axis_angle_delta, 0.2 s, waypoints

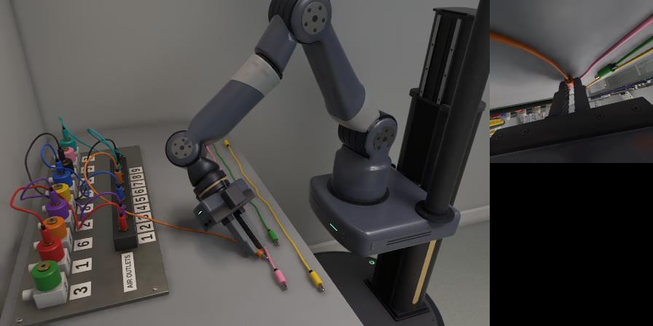R 435 225 18, -41 65 -64, -85 -53 0, 11. Base. Camera 625 751 498, -27 -84 -48, -95 31 0

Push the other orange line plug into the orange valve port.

position: 0.0 0.0 0.1; rotation: -0.45 -0.89 0.02 0.3; gripper: 0.0
base: 0.0 0.0 0.0
